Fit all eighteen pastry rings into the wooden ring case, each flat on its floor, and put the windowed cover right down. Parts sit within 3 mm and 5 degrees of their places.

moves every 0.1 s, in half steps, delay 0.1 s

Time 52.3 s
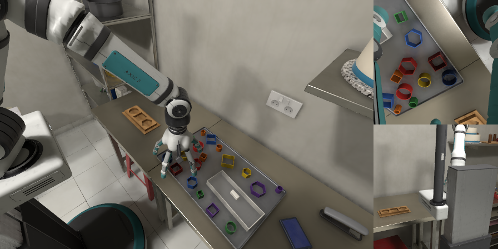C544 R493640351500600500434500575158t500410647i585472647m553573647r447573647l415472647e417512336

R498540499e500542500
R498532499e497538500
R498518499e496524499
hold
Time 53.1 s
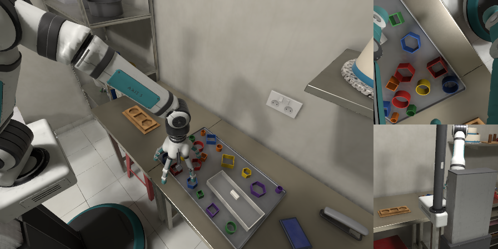C544 R493648351500600500434500575158t500410647i585472647m553573647r447573647l415472647e416520336

R508526496500510500500t500504500i496501500m498497500r502497500l504501500
R513536492500512500500t500507500i493502500m496494500r504494500l507502500
R516538492501512498500t500509500i491503500m494492500r506492500l509503500
R516540492501510498500t500510500i491503500m494491500r506491500l509503500
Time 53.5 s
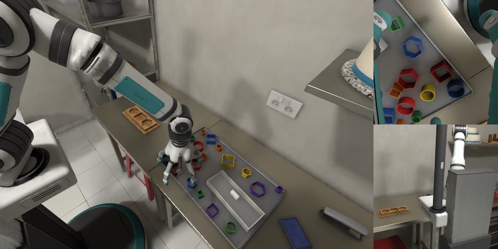C544 R496655350500600500440500580149t500418647i578474647m548567647r452567647l422474647e422523337

R517538490500510500500t500508500i490503500m494491500r506491500l510503500
R521536488500512500500t500506500i490504500m494491500r506491500l510504500
R524534488500512500500t500505500i490504500m493491500r507491500l510504500
R527532488500510500500t500506500i490504500m493491500r507491500l510504500
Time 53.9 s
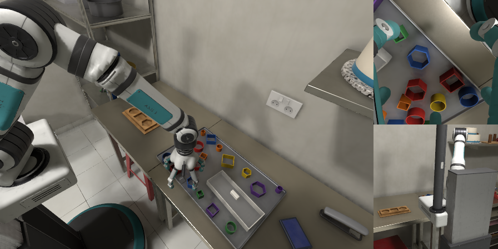C544 R501663348499600500447500585124t500427647i566479647m541556647r459556647l434479647e429529337

R531526488500510497500t500507500i490503500m493491500r507491500l510503500
R535518486500512497500t500508500i489503500m494491500r506491500l511503500
R538512483500512500500t500508500i489503500m494491500r506491500l511503500
R538508483500510500500t500509500i489503500m493491500r507491500l511503500
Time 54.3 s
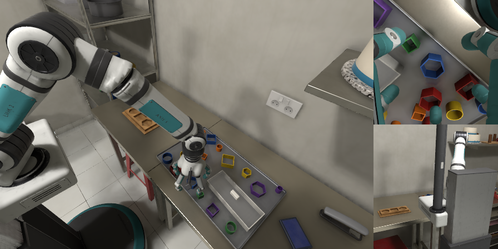C544 R509668345499600500454500589100t500436647i553483647m533545647r467545647l447483647e436535336

R539508484500510500500t500509500i489504500m493491500r507491500l511504500
R535516486501510498500t500508500i489504500m493491500r507491500l511504500
R527526488t500509500i489504500m493490500r507490500l511504500
R516532492498504499500t500510500i489504500m493490500r507490500l511504500
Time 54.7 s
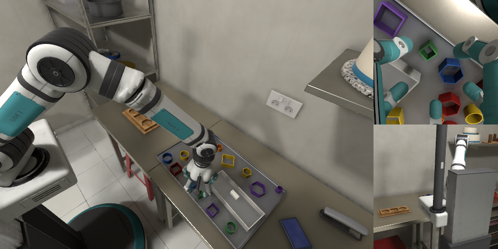C544 R517672342500600500460499591075t500447647i540487647m525534647r475534647l460487647e441541335

R508530496498502499500t500511500i489504500m493490500r507490500l511504500
R503516500t500511499i489504499m493490499r507490499l511504499
R498504499t500511499i494502499m496495499r504495499l506502499
Rt500511500i494501500m497496500r503496500l506502500
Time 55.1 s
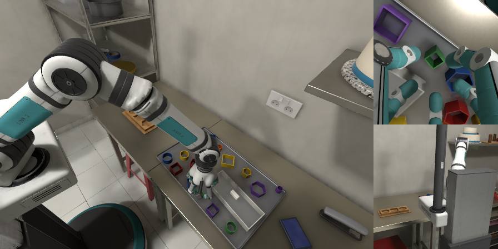C544 R518676341500600500460500592048t500461646i529491647m517523647r483523647l471491647e444544335

Rt500511500i496501500m498498500r502498500l504501500
Rt500502500i496501499m497497499r503497499l504501499
Rt500510495i483506492m490486492r510486492l517505492
R497496500t500503500i499500500m500499500r500499500l501500500
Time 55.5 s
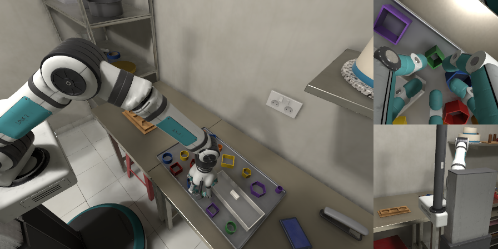C544 R518676341500600500460500592033t500470645i521493645m513518645r487518645l479493645e444544335

R496496499i503499502m502503502r498503502l497499502
Rt500500503m505507504
R497498500
Rt500501500
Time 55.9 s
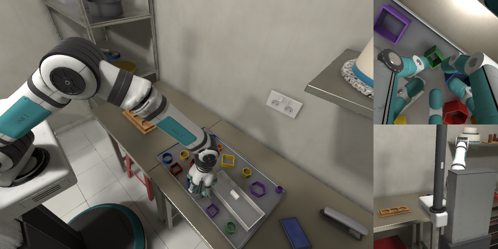C544 R518676342500600500460500592035t500474647i524492647m515521647r485521647l476492647e444543335

hold
R498506499i501500500
R498522499
R498536499
R497544500
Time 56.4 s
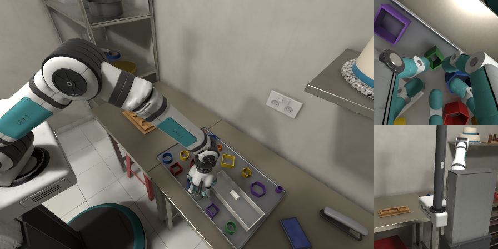C544 R518679342500600500460500592035t500474647i525492647m515521647r485521647l476492647e446546335

R497544500
R498542499
R500528500
R497512500
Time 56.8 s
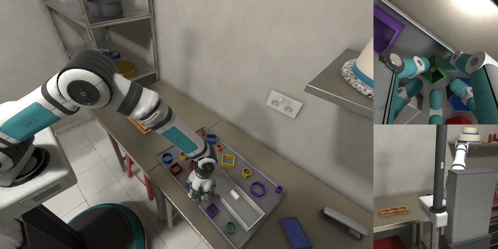C544 R518689342500600500460500592035t500474647i525492647m515521647r485521647l476492647e449551335

hold
hold
hold
R498498499t500503500i496501500m498497500r502497500l504501500
Rt500505500i495501500m497496500r503496500l505502500
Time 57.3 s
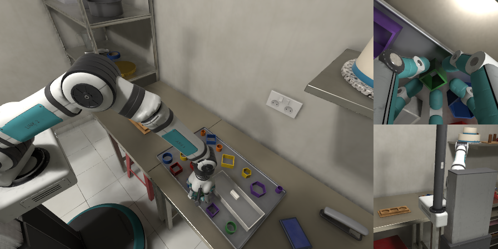C544 R518690342500600500460500592035t500474647i525492647m515521647r485521647l476492647e449552335

Rt500505500i495501500m497495500r503495500l505502500
Rt500501499i498501499m499498499r501498499l502501499
Rt500504498i494502497m496494497r504495497l506502497
Rt500506497i493503496m495493496r504493496l508502496
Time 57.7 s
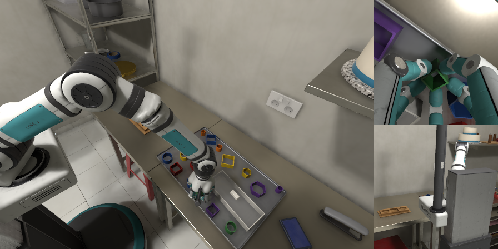C544 R518690342500600500460500592027t500478646i520493646m513517647r488517647l480494647e449552335

R497488500m496495497r504494497l507502497
R497470500t500505498i494502497m498496498r502495497
R495442504500498500500t500504498i495500498m500497499r501496498l504501498
R489416512500496500500t500503499i496500499m502498500r500497499
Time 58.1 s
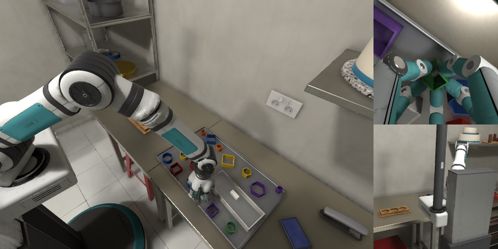C544 R518686342500600500460500592023t500479646i519494645m510516645r490516645l482494646e446547335

R476412532500494500500
R458424556500494500500t500504498m501497499
R445448574500494500500t500505498i494501498r500495499
R436472585502494501500i493501497m499496498r500495498l505501498
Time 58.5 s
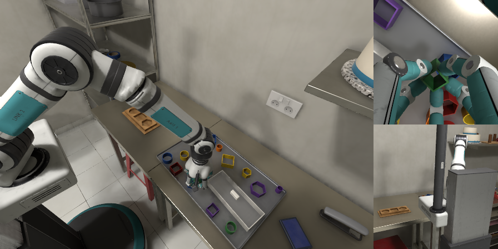C544 R511669351501600500456501590024t500479646i519494646m511516646r489516646l482494646e436535340

R433490589502492501500l506501497
R433498589500492500500i494501497m500497499r500496498l505500498
R431498588500494500500i495501497m501498499r499497499l504500498
R431498588502494501500m502498500
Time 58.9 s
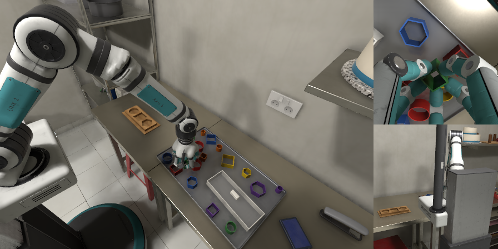C544 R497667370501600500452501588024t500479646i519494646m511516646r489516646l482494646e428531348

R433498589502492501500
R433500589502492501500l504501498
R433498589502492501500i495500498
R433498589502494501500m501497499
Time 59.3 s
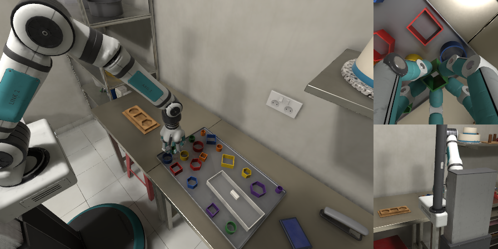C544 R483667390500600500447500585024t500479646i519494646m512516646r489516646l481494646e422529357

R433498589502494501500i494500498m500496499r500496499l505501498
R434498588502492501500m501497499r499496499
R434498588502492501500t500505497i494500497m500497499r500496499
R434500588500494500500i495500497m501498499r499497499l504500498
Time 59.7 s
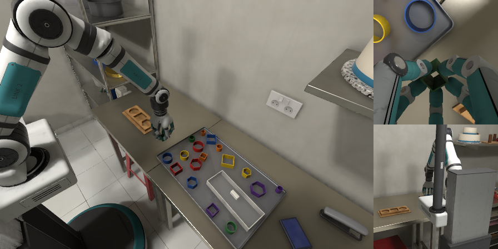C544 R468667410500600500442500582024t500479646i519494646m512516646r489516646l481494646e415529366

R433500589500494500500i494500497m501497499r499496499l505500498
R434498588502492501500t500504498i495500498m501498499r499497499l504500498
R434496588502492501500r499496499
R434498588502492501500m501498500r499497499
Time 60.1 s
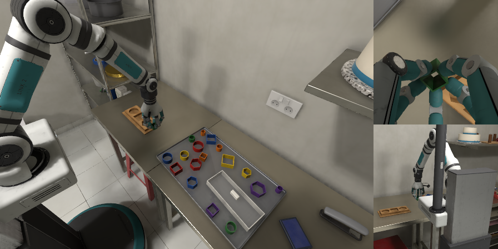C544 R454667429500600500438501579025t500479646i519494645m512516646r488516646l481494646e409531375

R434498588502492501500t500505498l505501498
R434498588502494501500l504501498
R434502588502494501500
R435506586502492501500
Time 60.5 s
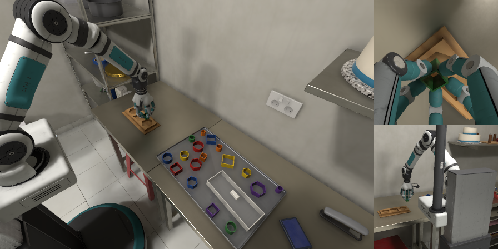C544 R440667449500600500434501576025t500479646i519494646m512516646r488516646l481494646e403536385

R440522580502492501500r500497499
R449546567502494501500
R465556546502496501500t500505498i494500498m500497499r500496499l505500498
R482550521t500506497i493500497m499496498l506500497
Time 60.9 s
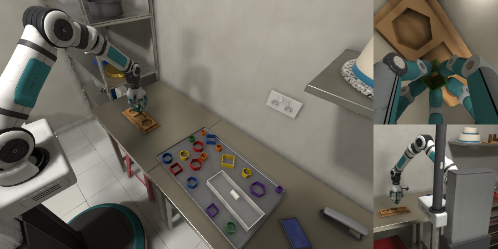C544 R428674466500600499431500572025t500479646i519494646m512516646r488516646l481494646e399545396

R494534505m499495498r501495498l507501497
R500514497t500505498i494500497m500497499r500496499l505501498
Rt500504499i495500498r499497499l504500499
hold
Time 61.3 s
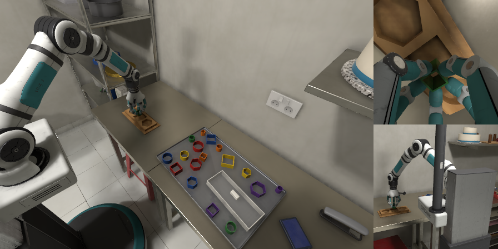C544 R426681468499600500430500572025t500479646i518494646m512516646r488516646l481494646e400548398

R500498497501500498500t500505498m501498500
Rr500497499
hold
R502498497
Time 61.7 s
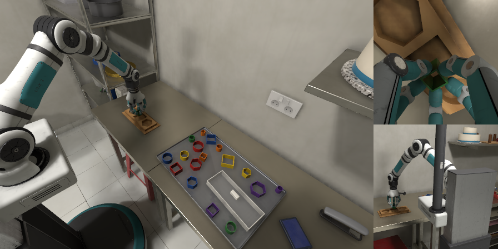C544 R426681468500600500430500572025t500479646i519494646m512516646r488516646l481494646e399548397

R504500498
R504504498
R504506498
R502508497
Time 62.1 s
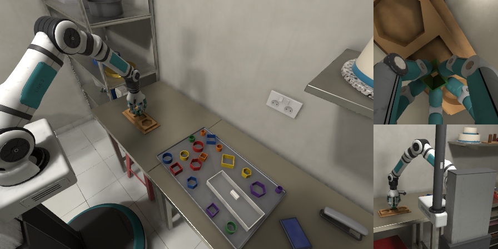C544 R427682468500600500430500572025t500479646i519494646m512516646r488516646l481494646e400549398

R500508497
R500510497
R500510497
R500508497
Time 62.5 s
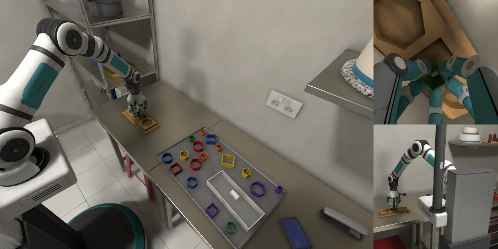C544 R427684468500600500430500572025t500479646i519494646m512516646r488516646l481494646e400551399

R498508499
R500508497
R500508497
R500510497
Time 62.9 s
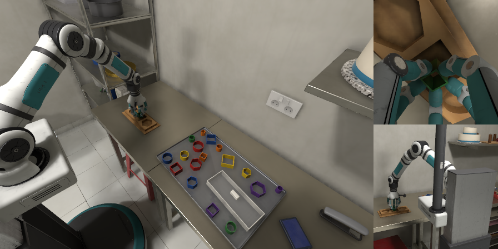C544 R427686468500600500430500572025t500479646i519494646m512516646r488516646l481494646e401552400

R500510497
R500508497
R500504497
hold
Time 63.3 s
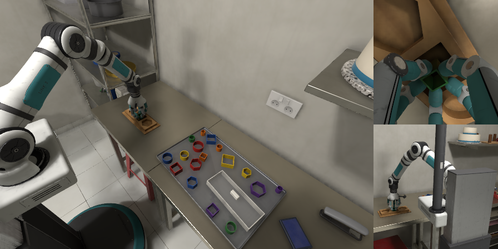C544 R427689468500600500430500572025t500479646i519494646m512516646r488516646l481494646e401553400

hold
hold
hold
R501498496
hold
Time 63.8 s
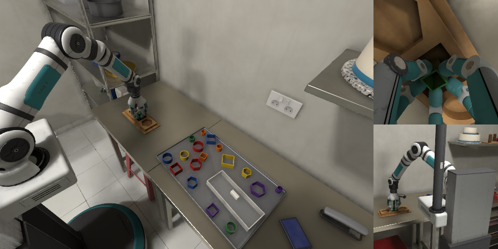C544 R427689468500600500430500572025t500479646i519494646m512516646r488516646l481494646e401553400

R502500497
hold
R501498496
Rt500506497i495499498m500497499r501497499l505501498
Rt500503499i497500499m500498500r500498500l503501499
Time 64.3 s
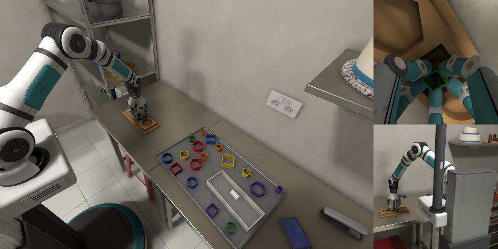C544 R427689468500600500430500572025t500479646i519494646m512517646r488516646l481494646e401553400

Rt500499500i500501500m500500501r500499500l500499500
Ri501500500m500501500r499500500l499499500
Rt500499500m501501500r499501500
Rt500499500i501499500l499499500
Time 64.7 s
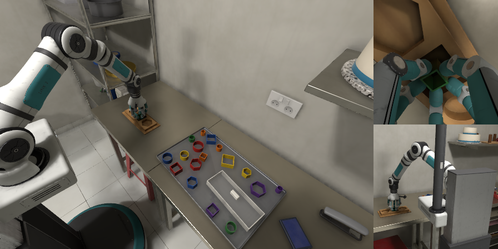C544 R427689467500600500430500572027t500478646i520494646m512517647r488517647l480494647e401553400

Rt500499500i501499500m502501500r499501500l499499500
Rt500498500i502499500m502502500r498502500l498499500
Ri502499500l497499500
Ri502499500
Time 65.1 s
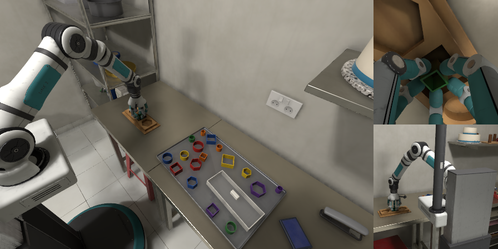C544 R427689467500600500430500572031t500476646i521494646m514519647r487519646l479493646e401553400

Ri502499501r499501500
Rl499500500
Rt500499500
R500486497
R500470497i501500500
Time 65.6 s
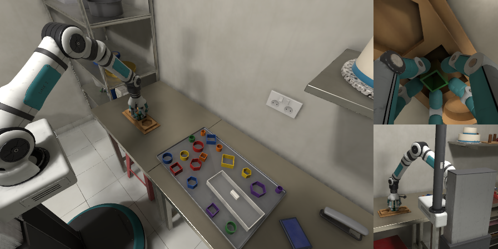C544 R427689467500600500430500572033t500475646i523493647m515520647r485520647l476492647e401553400

R506444495
R514420488
R534414475500502500500
R557428458
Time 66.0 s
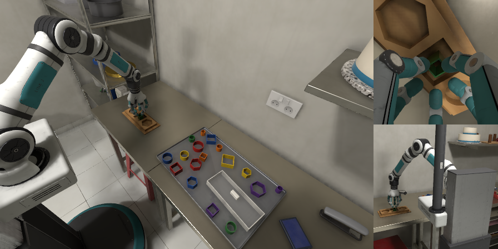C544 R429676466500600501430500572034t500475646i524493647m515520647r485520647l476492647e401543393

R578450446
R589474439499502502500
R591492436
R592498434500502500500
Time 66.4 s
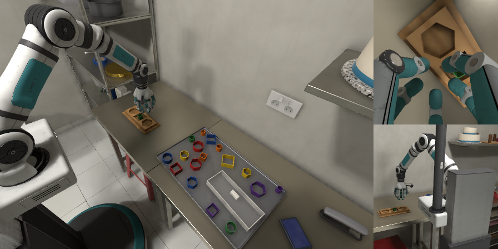C544 R446667455499600500432499573034t500475646i524493647m515520647r485520647l476492647e408539385

R592498434
R594496435500502497500
R590498437
R586498439500502500500
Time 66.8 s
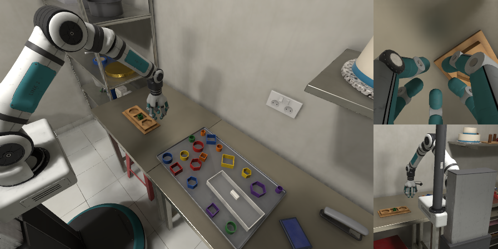C544 R467667441500600501432500574034t500475646i524493647m515520647r485520647l476492647e417539379

R575498447500502500500
R557498461
R531498476498502499500
R511498488
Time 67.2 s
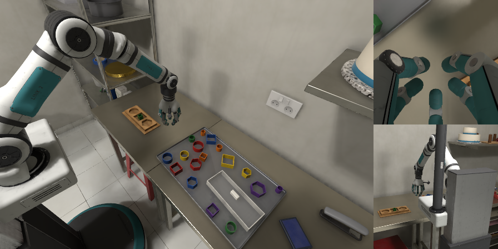C544 R481667431500600500433499574034t500475646i524493647m515520647r485520647l476492647e423541375

hold
hold
hold
hold
B501498500
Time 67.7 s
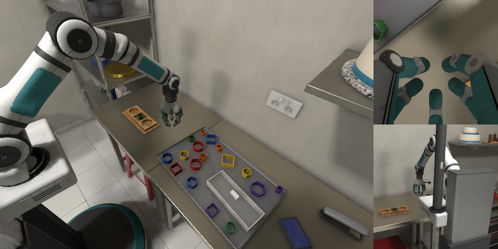C544 R481667431500600500434500575034t500475646i524493647m515520647r485520647l476492647e423541375

B503490500
B506480500
B509469500
B512460500
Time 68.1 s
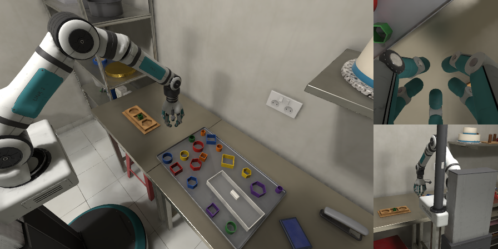C544 R486667428500600500434500575034t500475646i524493647m515520647r485520647l476492647e430541371

B515451500
B517445500
B518440500
B518437500
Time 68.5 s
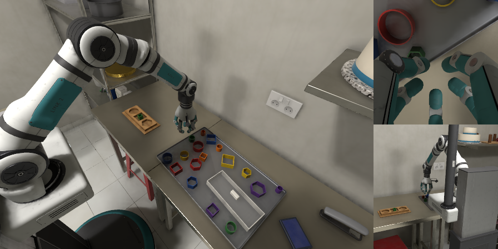C544 R506667415500600500434500575034t500475646i524493647m515520647r485520647l476492647e451541358

B519436500
B519436500
B519438500
B517442499
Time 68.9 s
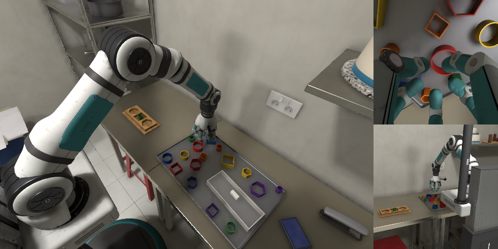C544 R530667400500600500434500575034t500475646i524493647m515520647r485520647l476492647e475541343

B515448499
B513456500
B511465500
B508474500
